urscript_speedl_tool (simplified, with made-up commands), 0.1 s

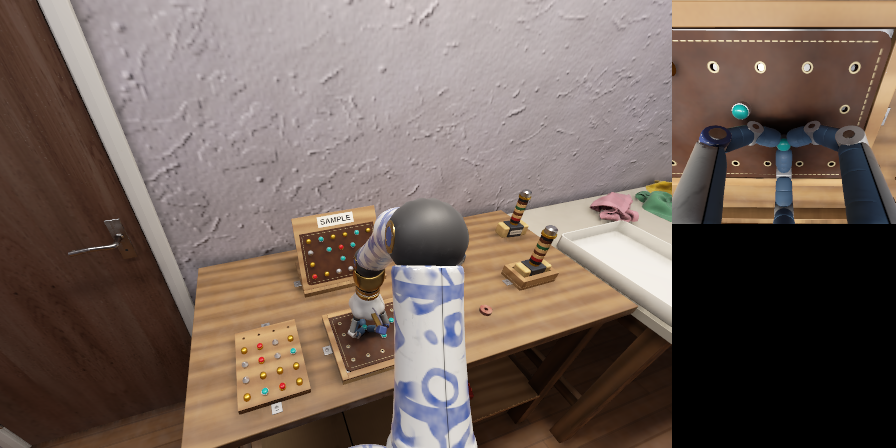R 79 710 510, 1 100 0, -98 1 22, 11, tips 0 -13 131, 11 6 132, -13 7 132. Base. Camera 730, 0 57 82, 100 0 0

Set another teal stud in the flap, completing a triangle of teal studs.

speedl(in_tool([0.000, 0.000, 0.000, 0.00, 0.00, 0.00]), a=5)
rq_move(255)
set_thumb([0.000, -0.040, 0.020])
set_index([0.060, 0.040, 0.040])
set_middle([-0.060, 0.030, 0.040])
set_base([0.000, 0.000, 0.00])
